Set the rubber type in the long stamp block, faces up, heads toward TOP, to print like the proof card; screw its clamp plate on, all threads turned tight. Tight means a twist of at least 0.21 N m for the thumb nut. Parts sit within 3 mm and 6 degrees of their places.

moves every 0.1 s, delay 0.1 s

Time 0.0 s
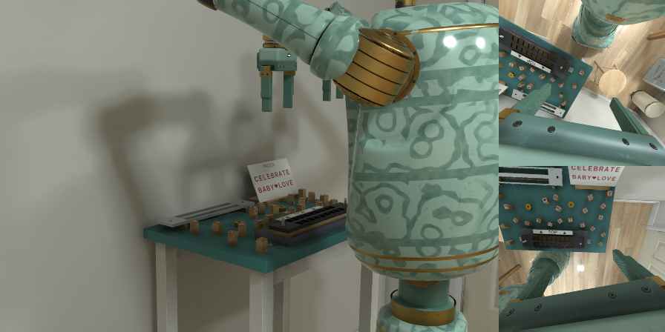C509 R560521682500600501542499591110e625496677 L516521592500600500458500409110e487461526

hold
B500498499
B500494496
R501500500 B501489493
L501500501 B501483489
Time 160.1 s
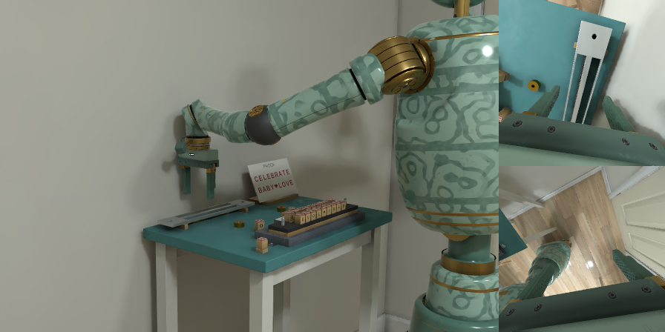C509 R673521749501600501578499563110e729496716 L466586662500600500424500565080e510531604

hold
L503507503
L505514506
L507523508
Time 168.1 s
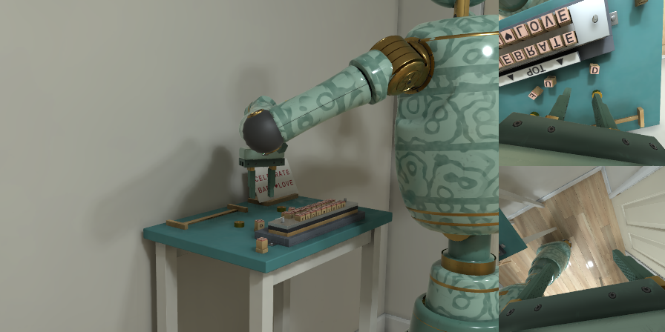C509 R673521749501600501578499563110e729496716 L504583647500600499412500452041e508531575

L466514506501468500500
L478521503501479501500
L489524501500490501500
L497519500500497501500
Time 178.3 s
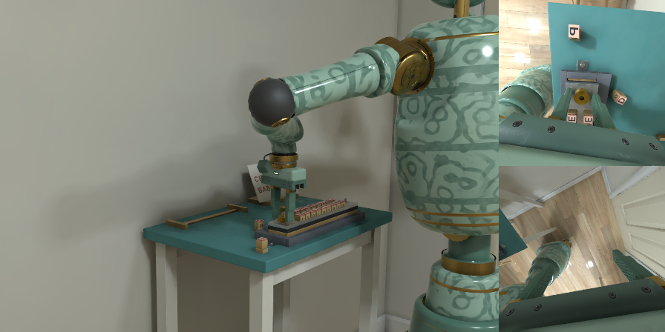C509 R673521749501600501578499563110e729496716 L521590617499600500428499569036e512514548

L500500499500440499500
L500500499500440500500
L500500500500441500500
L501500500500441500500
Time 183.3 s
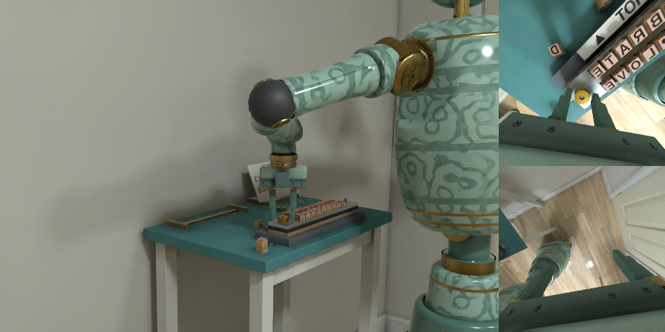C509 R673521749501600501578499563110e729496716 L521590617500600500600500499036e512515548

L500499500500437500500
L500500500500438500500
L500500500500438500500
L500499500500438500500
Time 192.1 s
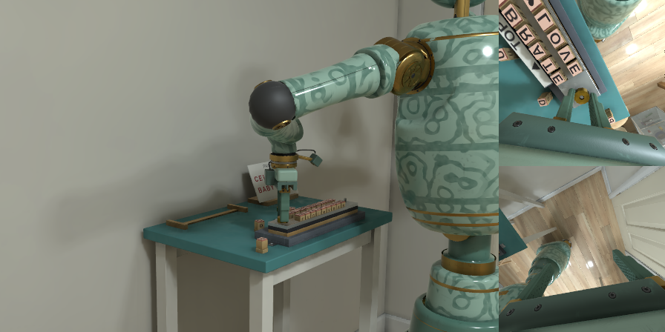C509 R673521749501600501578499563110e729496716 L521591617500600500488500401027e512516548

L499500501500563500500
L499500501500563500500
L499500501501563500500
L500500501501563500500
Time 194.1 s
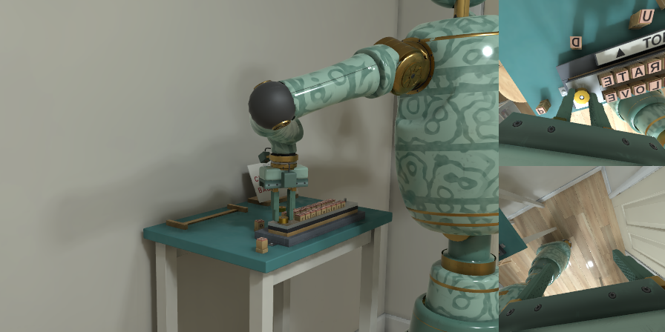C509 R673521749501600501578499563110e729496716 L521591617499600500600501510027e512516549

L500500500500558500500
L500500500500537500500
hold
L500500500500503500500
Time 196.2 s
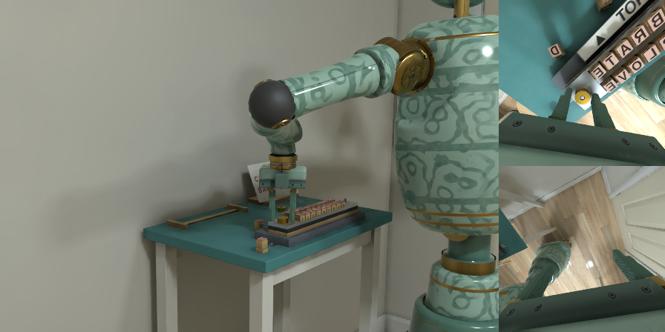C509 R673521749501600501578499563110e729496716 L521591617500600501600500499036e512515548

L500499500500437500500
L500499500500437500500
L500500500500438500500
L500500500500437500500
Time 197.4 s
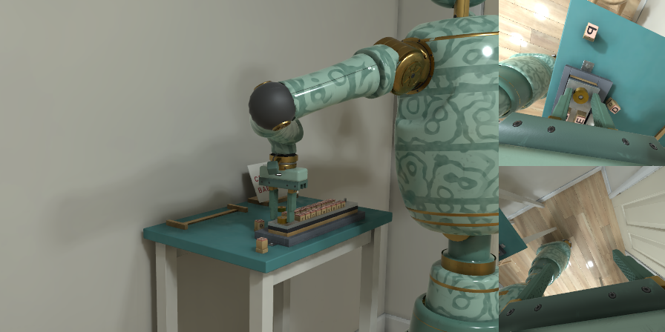C509 R673521749501600501578499563110e729496716 L520591617499600500410499545036e512516549

L500500500500438500500
L500500500500437500500
L500500499500438500500
L501499499500438500500
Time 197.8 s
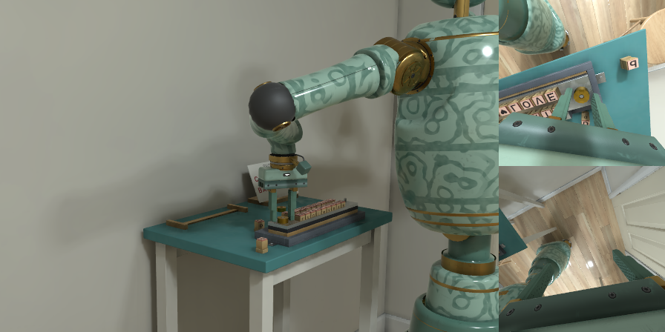C509 R673521749501600501578499563110e729496716 L520591617499600500415499448036e512516549

L501499500500438500500
L500500500500437500500
L500500500500437500500
L500500500500438500500
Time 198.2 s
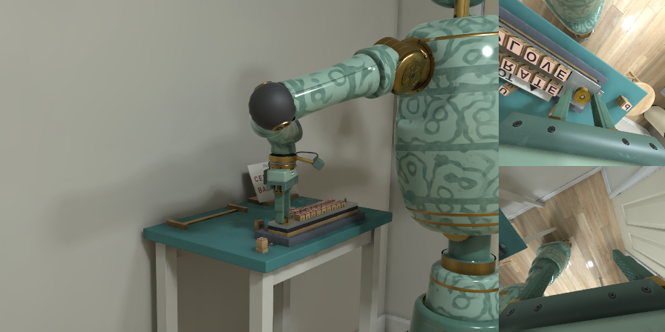C509 R673521749501600501578499563110e729496716 L521591617500600499476499403036e512516549

L500499500500438500500
L500499500500442500500
L500500500500462500500
L500500500501490500464
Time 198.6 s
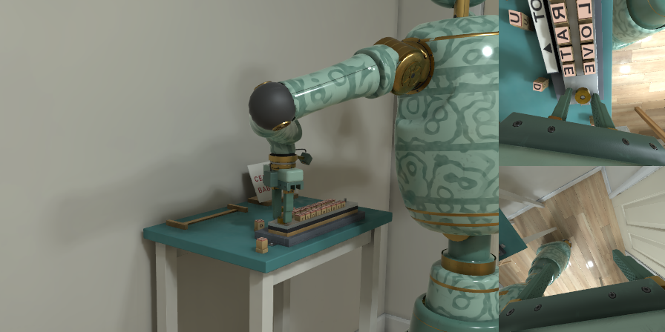C509 R673521749501600501578499563110e729496716 L521591617500600500556500417036e512516549

L500500500501522500500
L499499501501548501500
L499499501500560501500
L499499501500564500500
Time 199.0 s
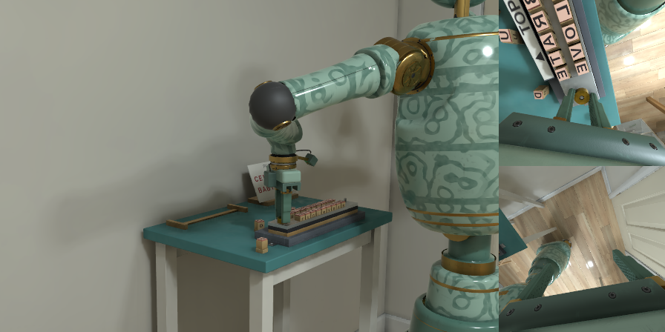C509 R673521749501600501578499563110e729496716 L521591617500600500510500401027e512516548

L499499501500564500500
L499499501500564500500
L499499501501564500500
L499499501501564500500
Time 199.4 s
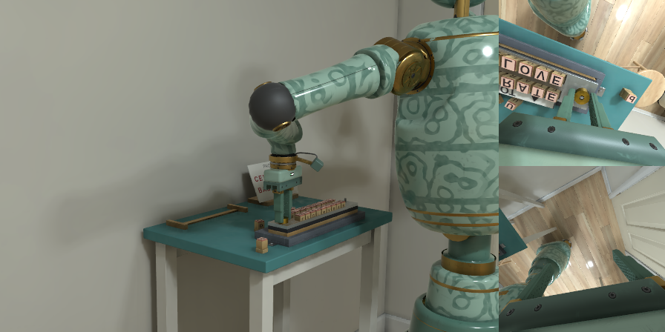C509 R673521749501600501578499563110e729496716 L521591617500600499429499429027e512516549

L499499501501564501500
L499499501501563501500
L499499501500563500500
L499499501500563500500
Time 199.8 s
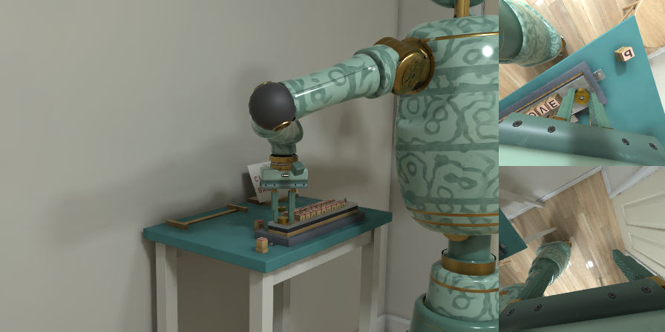C509 R673521749501600501578499563110e729496716 L521591617500600499401500512027e512516549

L499499501501563500500
L499499501501564500500
L499499501500564500500
L499499501500561501500
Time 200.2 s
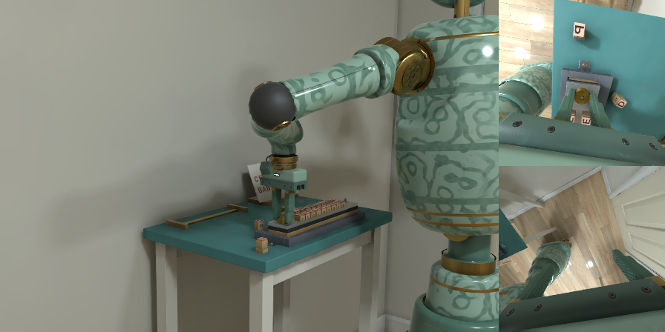C509 R673521749501600501578499563110e729496716 L521591617500600500438500578027e512516549

L500500500500483500500
hold
hold
L500500500500496500500
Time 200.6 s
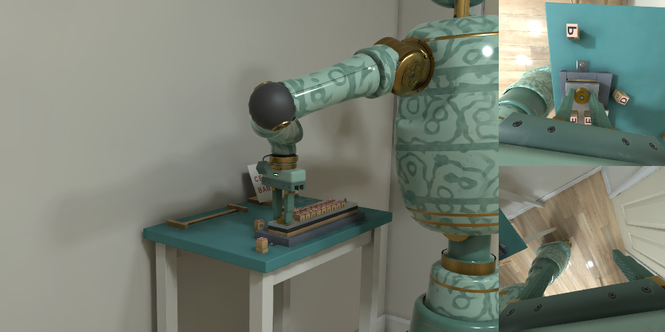C509 R673521749501600501578499563110e729496716 L521591617500600499435500576027e512516549

hold
L500499500500502500500
L500499500501508500500
L500498500501512500500
hold
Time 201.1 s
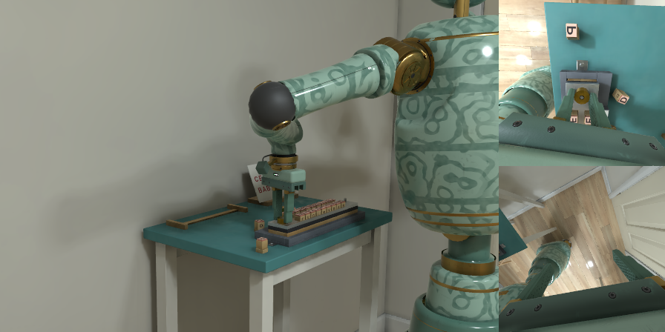C509 R673521749501600501578499563110e729496716 L521591617500600500441500581027e512516548

hold
L500498500500501501500
hold
hold
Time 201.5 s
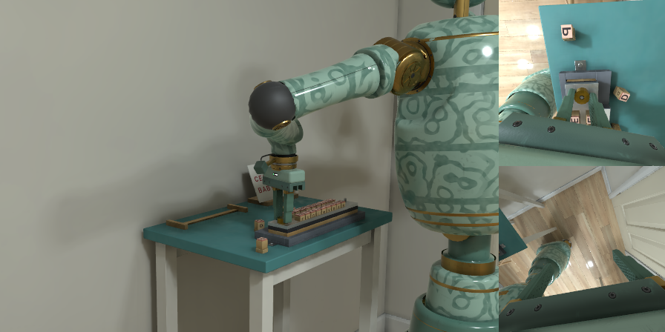C509 R673521749501600501578499563110e729496716 L521591617499600500444500583026e512516548

hold
hold
L500497500
L500496500
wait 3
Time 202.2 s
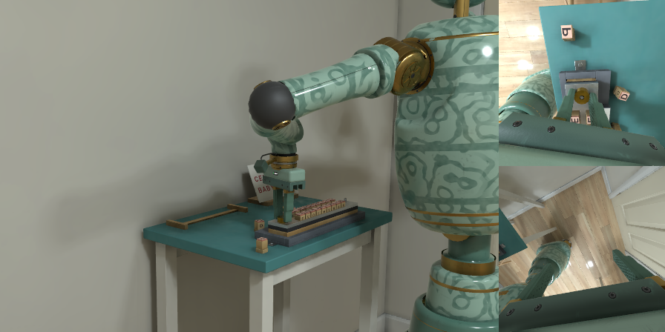C509 R673521749501600501578499563110e729496716 L521591617499600500444500583026e512516548

L500498500500507500500
L500498500500512500500
L500498500500510500500
hold
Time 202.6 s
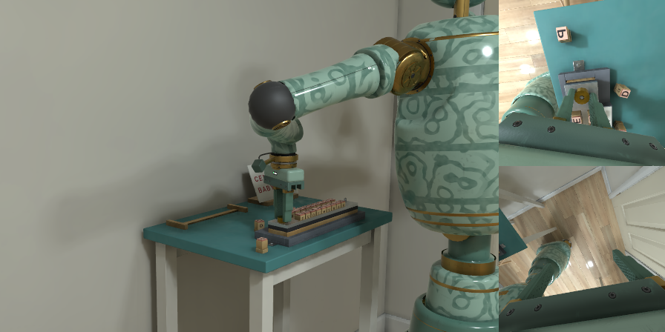C509 R673521749501600501578499563110e729496716 L521591617499600500453500588027e512516548

hold
L500498500501501500511
hold
L500498499500501500500
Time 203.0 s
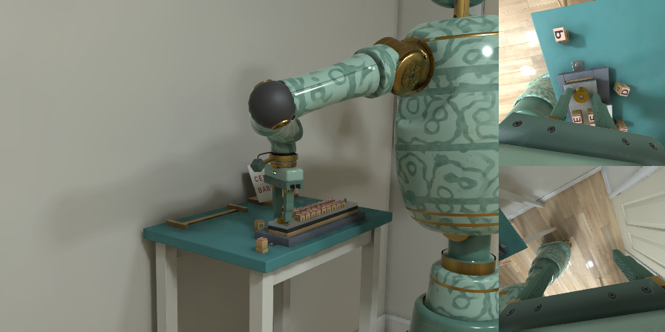C509 R673521749501600501578499563110e729496716 L521590617499600500453499588037e512515548

L500492499
L500485501
L501481507500497500500
L501483517500493500503
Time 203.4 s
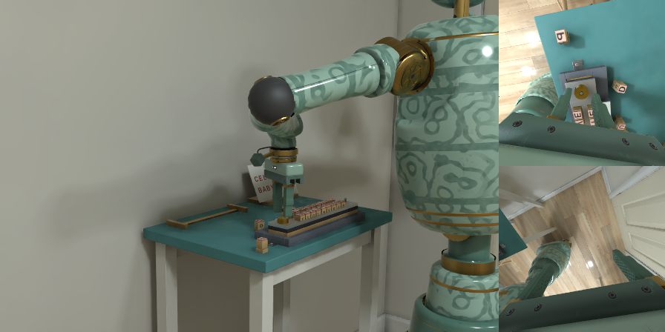C509 R673521749501600501578499563110e729496716 L521585618499600500453499588037e511514548

L502490533500487500500
L502497546500481500500
L502500554500478500500
L502500557500476500500
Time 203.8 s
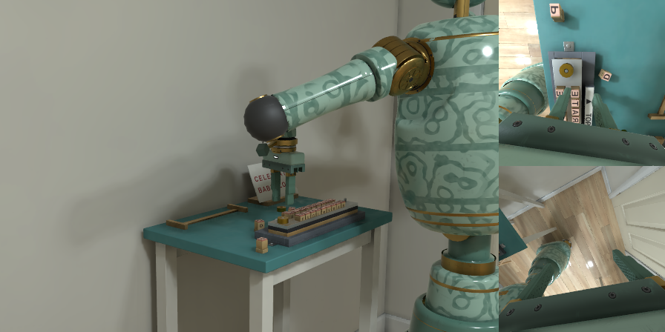C509 R673521749501600501578499563110e729496716 L522583635500600500433500574040e509527564

L503499558500476500500
L503499558500476500500
L503499558501476501500
L502500558501476501500
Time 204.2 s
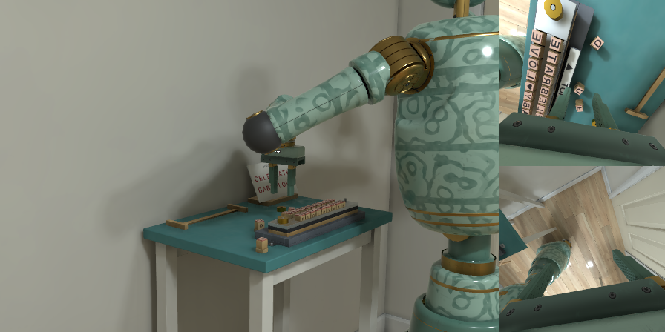C509 R673521749501600501578499563110e729496716 L523583660500600500412500547040e509534589

L502500558501476500500
L502501557501476500500
L502507553501477500500
L502514546501480500500
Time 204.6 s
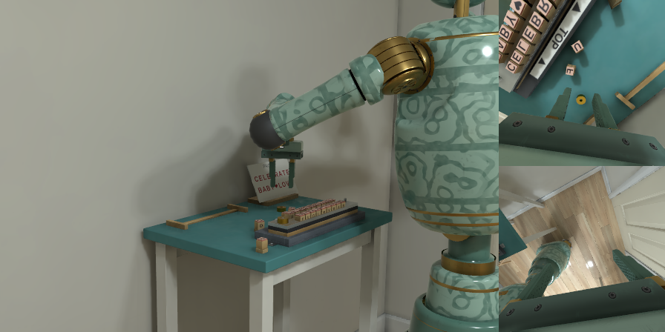C509 R673521749501600501578499563110e729496716 L524583683500600500401500515040e514534612

L502521530501487501500
L500524514501493501500
L499520503
L499513500e506510499
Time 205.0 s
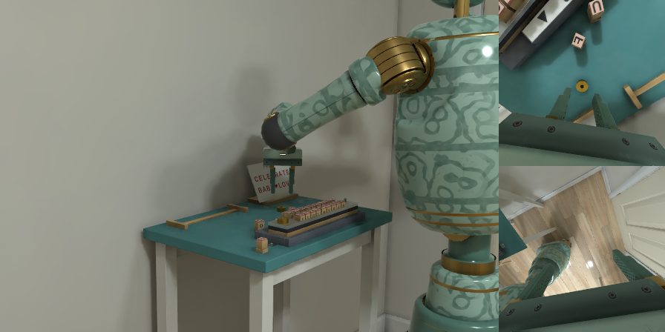C509 R673521749501600501578499563110e729496716 L524592692499600499400499502040e520537620

L500506499
L500502499
hold
hold
hold
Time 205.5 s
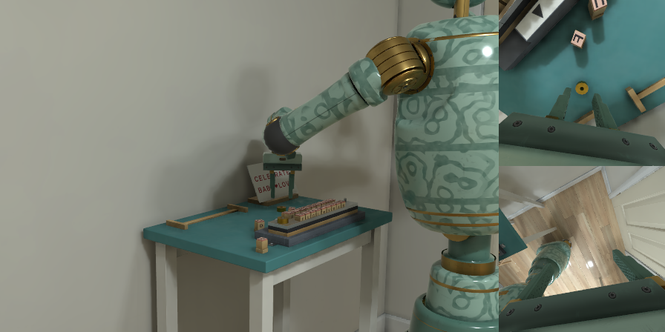C509 R673521749501600501578499563110e729496716 L524593692499600500400499503040e521539619

hold
hold
hold
L500501499
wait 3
L500508500500501500500
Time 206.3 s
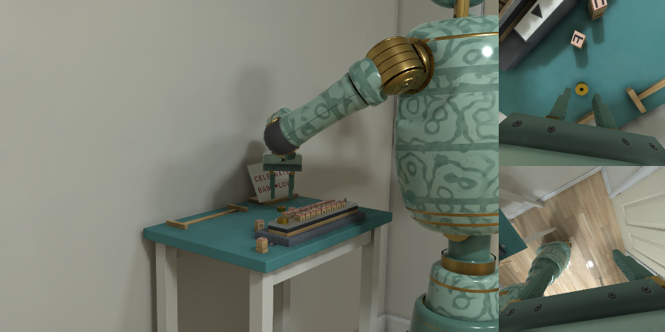C509 R673521749501600501578499563110e729496716 L524594691499600500400499503040e521539619

L500517500500502500500
L501520499
L501516499
L501511500
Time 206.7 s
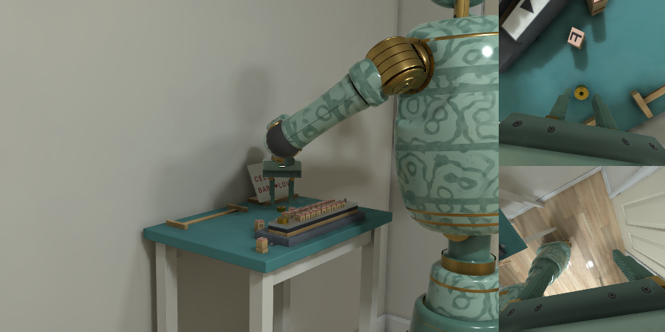C509 R673521749501600501578499563110e729496716 L524599691499600500400499504040e523541619

L500507500
hold
hold
L500500500
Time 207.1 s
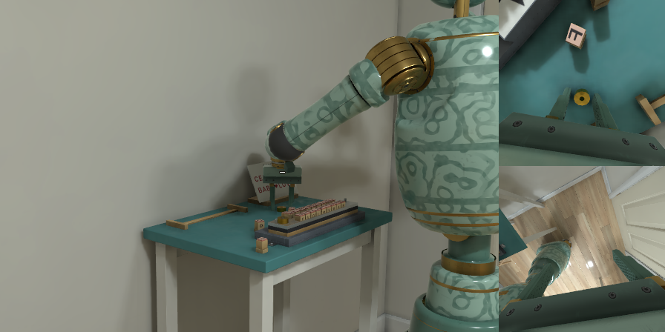C509 R673521749501600501578499563110e729496716 L524603691499600500400499504040e524543619

L500500500500500500460
hold
hold
hold
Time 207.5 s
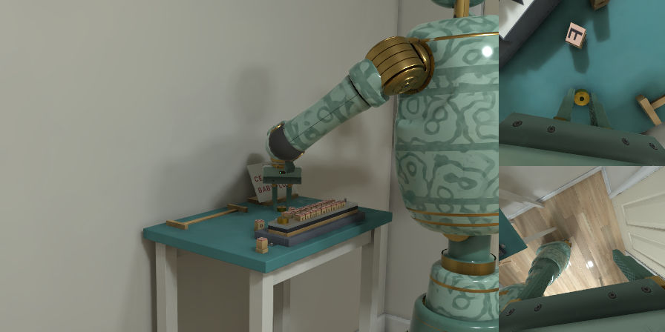C509 R673521749501600501578499563110e729496716 L524603691499600500400499504026e524543619

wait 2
L500491499
L501481499
L502466499500499500500
L505456498500495499500
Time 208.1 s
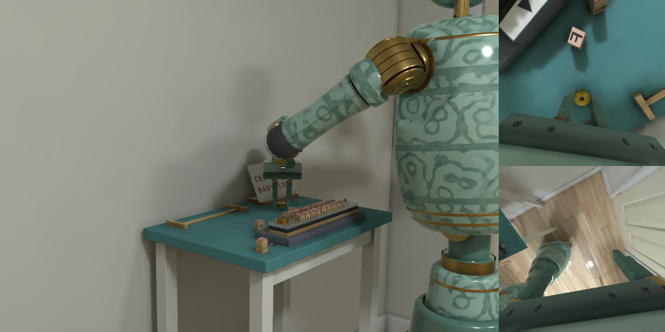C509 R673521749501600501578499563110e729496716 L524598691499600500400499504026e523542619

L515461493500485499500
L527473488499475500500
L536486484499467500500
L541495482499462499500
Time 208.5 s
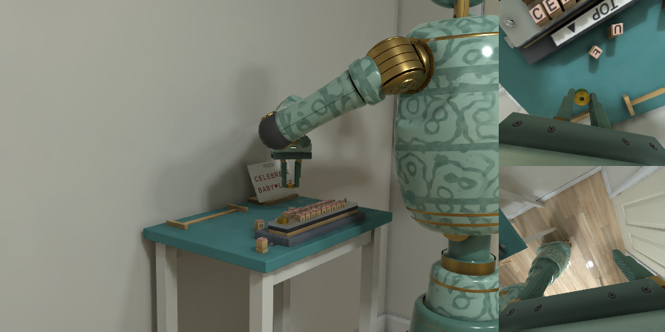C509 R673521749501600501578499563110e729496716 L534584687499600500404499472026e517535617

L543499482500460499500
L543500481500459499500
L543500481500460499500e501499503
L543500481499460499500e503500506
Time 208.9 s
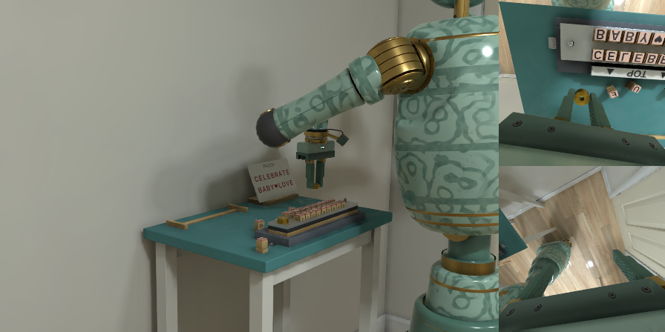C509 R673521749501600501578499563110e729496716 L549584681499600501429500429026e516534616

L542500482499462499500e504499509
L538500484500465499500e504498510
L527504488500475500500e505501507
L516508493500485500500
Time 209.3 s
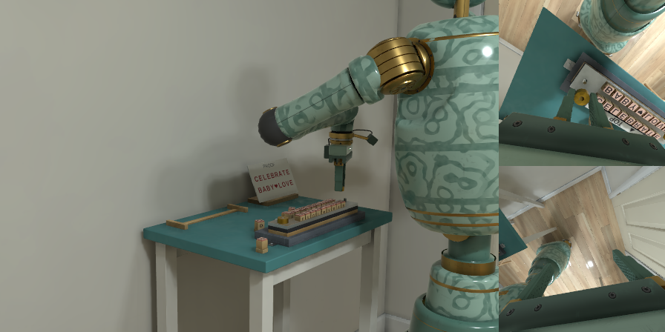C509 R673521749501600501578499563110e729497716 L566584674499600500476500403026e518534620

L507509497500493499500
L502508499
L500505499
hold
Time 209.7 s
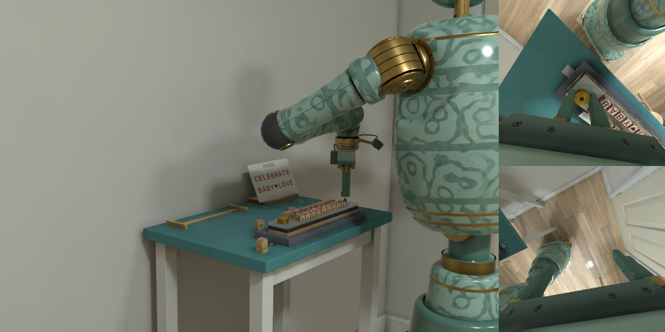C509 R673521749501600501578499563110e729496716 L568588673500600500482500402026e519536619

hold
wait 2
L500500500500502500500
L500502500500505501500
L500504500500508501500
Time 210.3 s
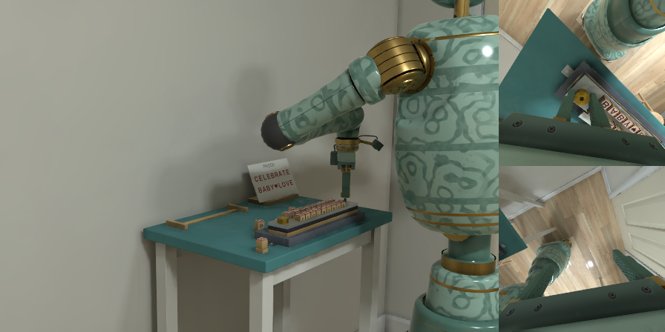C509 R673521749501600501578499563110e729496716 L568588673500600500480500402026e520537619

L500503500500509500500
L500502500500509500500
L500502500500509500500
L500502499500520500500
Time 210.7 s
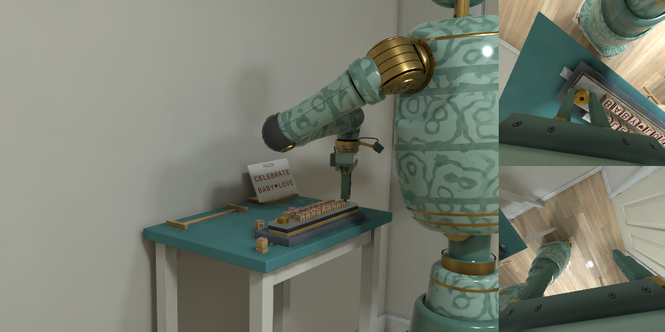C509 R673521749501600501578499563110e729496716 L568589673499600500469500405026e520537619

L500501499500538500500
L500501499500551500500
L500501500500556500500
L500502500500557500500
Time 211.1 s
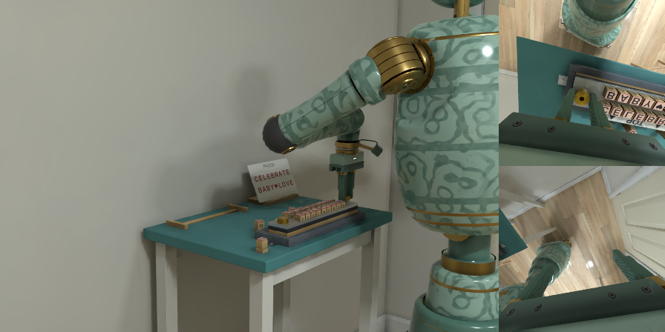C509 R673521749501600501578499563110e729496716 L568590673499600500422499437026e521539618

L499502499500556500500
L500501499500557500500
L500502500500558500500
L500501500500557500500
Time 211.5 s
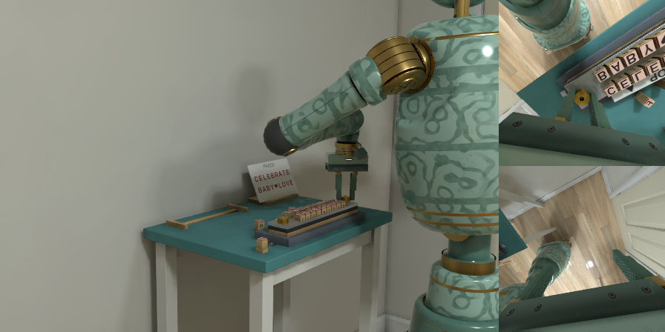C509 R673521749501600501578499563110e729496716 L568591673499600500401499514026e521540618

L500501500500557500500
L500502500500558500500
L500502500500557500500
L500501500500557500500
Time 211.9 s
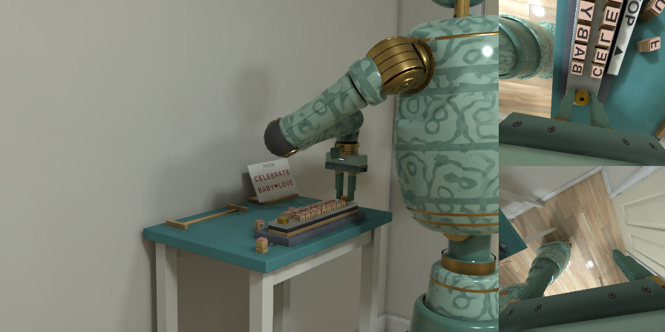C509 R673521749501600501578499563110e729496716 L568591673499600500434500575026e521540618

L500501500500557500500
L500501500500557500500
L500501500500557500500
L500501500500557500500
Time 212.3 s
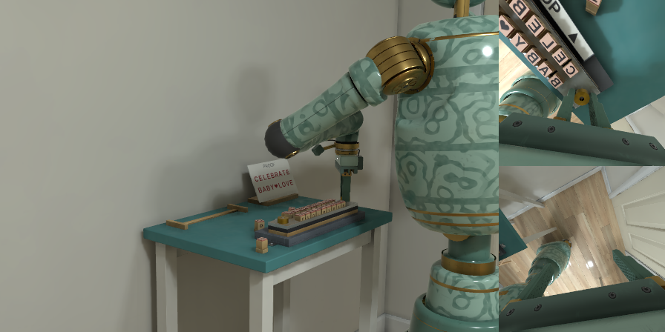C509 R673521749501600501578499563110e729496716 L568591673500600500511500599026e522541617

L500501500500557500500
L500501500500557500500
L501502500500557500500
L501502500500557500500
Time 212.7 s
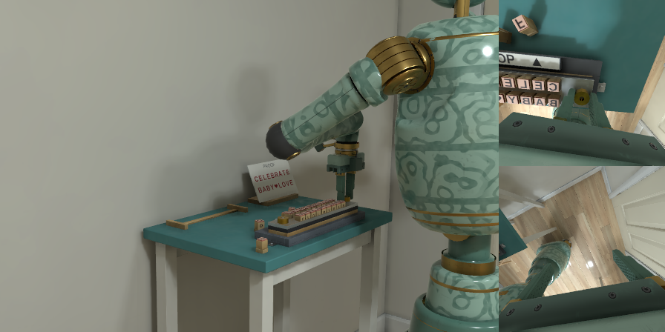C509 R673521749501600501578499563110e729496716 L568591673499600500586501551026e523542617

L501501499500557500500
L501501499500558500500
L501501499500557500500
L501502499500557500500
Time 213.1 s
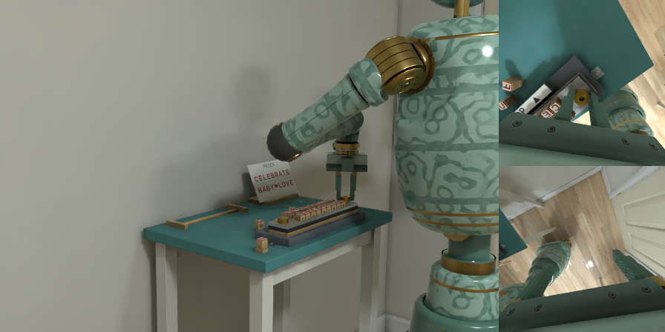C509 R673521749501600501578499563110e729496716 L568591673499600500598501482026e523543617

L501501499500557500500
L501501499500545500500
L500501499500523500500
hold
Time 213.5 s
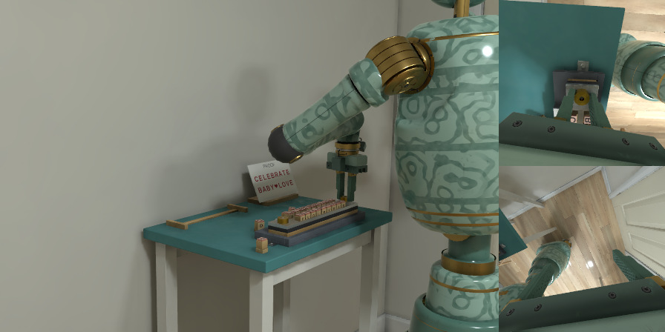C509 R673521749501600501578499563110e729496716 L568591673499600500556500417026e524544617

hold
L500500499500476500510
L500500499500452500500
L499500499500440500500
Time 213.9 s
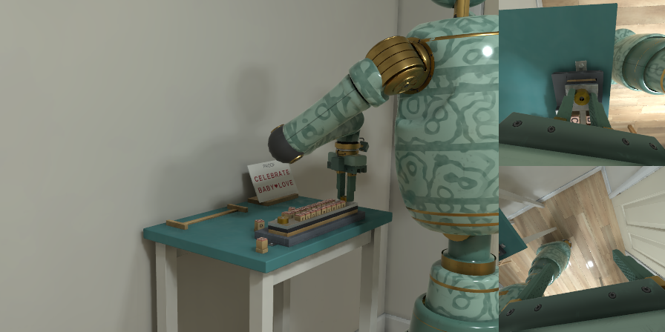C509 R673521749501600501578499563110e729496716 L568591673499600500571500429036e523543617

L499499499500440500500e497496500
L500499499500441500500
L501500500500441500500
L500500500500441500500
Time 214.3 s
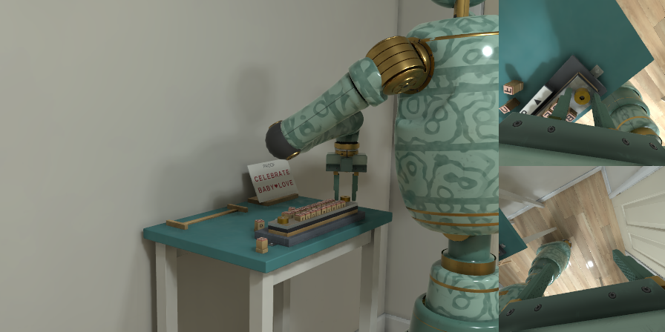C509 R673521749501600501578499563110e729496716 L568591673500600500600500508036e522541618

L500500500500441500500e498497501
L500499499500440500500
L500499500500441500500
L500499500500440500500
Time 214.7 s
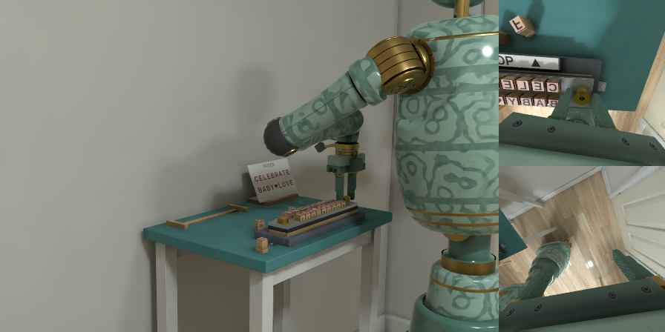C509 R673521749501600501578499563110e729496716 L568591673500600500560500580036e520539618

L500500500500441500500e499497501
L500500499500440500500
L500500499500440500500
L500500500500440500500
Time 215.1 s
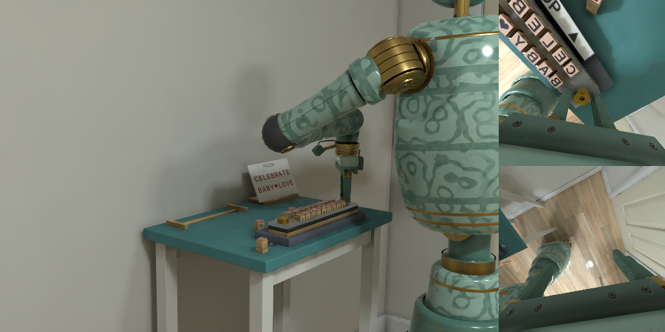C509 R673521749501600501578499563110e729496716 L568591673499600500490500599036e520537619

L500500500500441500500e499497503
L500499500500440500500
L500499499500441500500
L500499500500441500500
